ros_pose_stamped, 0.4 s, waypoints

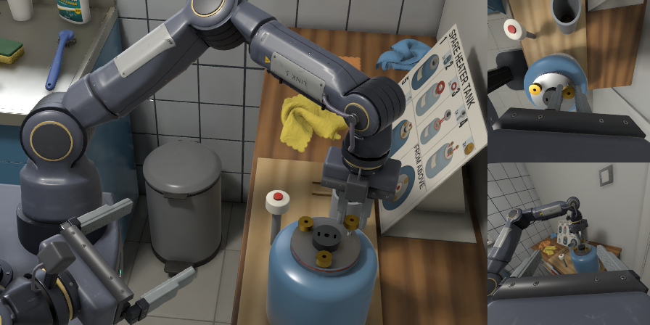R 299 -138 1173, 63 77 -14, 74 -64 -21, 110. L 565 105 998, 0 0 -100, 98 -21 0, 23. Base. Camera 448 -664 1773, -6 75 -66, 100 10 2
right_pose: {position: {x: 0.2993, y: -0.1379, z: 1.1734}, orientation: {x: -0.713, y: -0.248, z: -0.559, w: 0.343}}
right_gripper: {position: 0.1100}
left_pose: {position: {x: 0.5649, y: 0.1048, z: 0.9978}, orientation: {x: -0.777, y: -0.630, z: 0.001, w: 0.003}}
left_gripper: {position: 0.0233}
base: {forward: 0.0000, left: 0.0000, turn_left: 0.000}

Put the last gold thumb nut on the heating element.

right_pose: {position: {x: 0.2993, y: -0.1377, z: 1.1734}, orientation: {x: -0.713, y: -0.248, z: -0.560, w: 0.343}}
left_pose: {position: {x: 0.5650, y: 0.1042, z: 0.9917}, orientation: {x: -0.776, y: -0.630, z: 0.001, w: 0.002}}
left_gripper: {position: 0.0000}
base: {forward: -0.0001, left: 0.0000, turn_left: 0.000}
